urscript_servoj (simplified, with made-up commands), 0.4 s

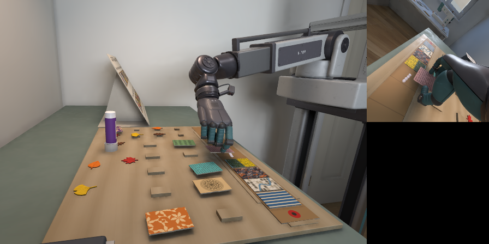R joints -10 79 120 40 -70 -83, 629 223 892, 0 4 -100, 13 99 4, 17, tips 17 21 105, 17 73 106, 7 33 76, -8 29 69, -17 31 61. Torso joints 706. Base. Camera 908 666 1100, -36 -90 -26, -93 36 5
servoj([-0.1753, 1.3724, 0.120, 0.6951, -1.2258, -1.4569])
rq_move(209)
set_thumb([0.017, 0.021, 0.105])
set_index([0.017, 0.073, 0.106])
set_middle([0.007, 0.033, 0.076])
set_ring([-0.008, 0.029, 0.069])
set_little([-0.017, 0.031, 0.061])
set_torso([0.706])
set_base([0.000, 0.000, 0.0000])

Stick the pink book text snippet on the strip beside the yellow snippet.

servoj([-0.1829, 1.3471, 0.082, 0.6950, -1.2061, -1.4618])
rq_move(249)
set_thumb([0.017, 0.024, 0.104])
set_index([0.017, 0.070, 0.104])
set_middle([0.006, 0.033, 0.077])
set_ring([-0.009, 0.029, 0.068])
set_little([-0.016, 0.031, 0.062])
